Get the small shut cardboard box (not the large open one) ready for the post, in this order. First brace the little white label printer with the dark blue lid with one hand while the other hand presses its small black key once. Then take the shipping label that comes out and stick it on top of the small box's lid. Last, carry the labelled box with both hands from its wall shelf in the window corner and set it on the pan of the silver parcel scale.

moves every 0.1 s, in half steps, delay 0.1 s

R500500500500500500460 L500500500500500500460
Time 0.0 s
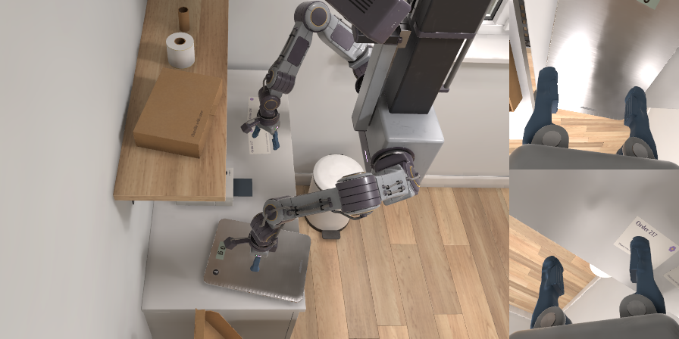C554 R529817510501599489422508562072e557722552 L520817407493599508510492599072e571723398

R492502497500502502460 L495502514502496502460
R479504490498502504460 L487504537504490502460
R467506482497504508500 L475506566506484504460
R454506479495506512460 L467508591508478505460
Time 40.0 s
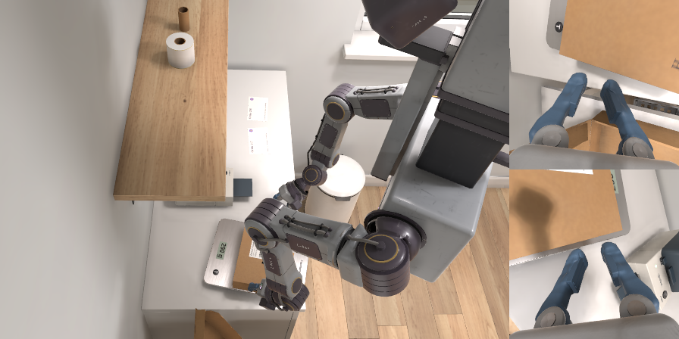C554 R532828448433566467427433514016e574734477 L520829387454579540582556485016e522728381

L500498500
hold
R508490499500500500540 L508488497500500500540
R522470500500500500540 L519470493500500500540
R538448499500500500540 L535448487500500500540
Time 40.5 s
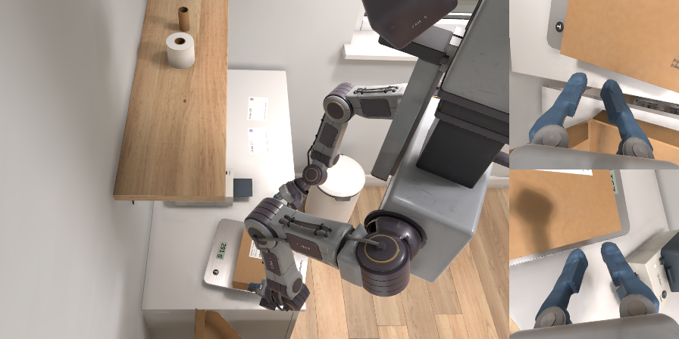C554 R532827448433566467427433514019e573732478 L521828387454579541581556485016e522726382

R550430500500500500540 L549430484500500500540
R554422498500500500540 L553424482500500500540
R552426500500500500533 L549428482500500500540
R540444499 L537444487500500500532
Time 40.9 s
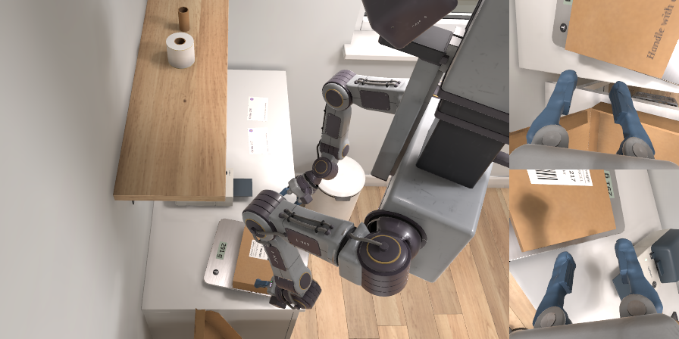C554 R540816448433566467427433514053e572723484 L529817384454579540582556484045e521720384

R524468500 L523466492
R510486499
hold
hold
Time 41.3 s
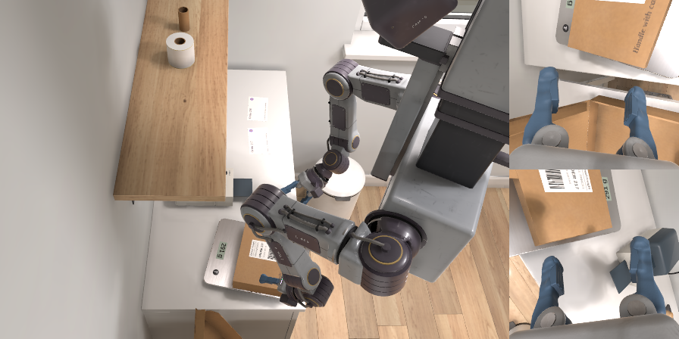C554 R544811448433566467427433514072e572720485 L532811383454579540582556484072e520718384

hold
hold
hold
hold
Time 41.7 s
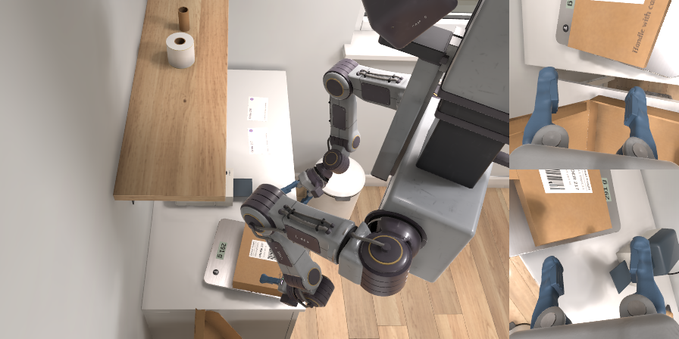C554 R544811448433566467427433514072e572720485 L532811383454579540582556484072e520718384

hold
hold
hold
hold
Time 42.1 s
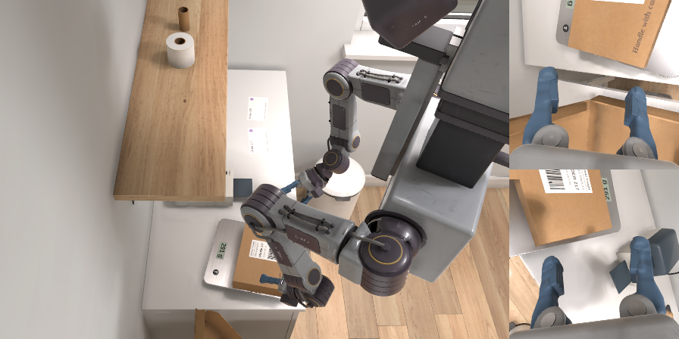C554 R544811448433566467427433514072e572720485 L532811383454579540582556484072e520718384

done
